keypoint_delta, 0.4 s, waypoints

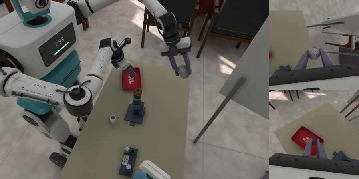R 25 704 712, 43 87 25, 51 -1 -86, 19. L 268 596 622, 46 87 -21, 82 -50 -28, 47. Base. Camera 803, 4 76 64, 100 -5 0

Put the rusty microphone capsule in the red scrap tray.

R498511502510500485491500518 L500500500492505502508495497 B500500500
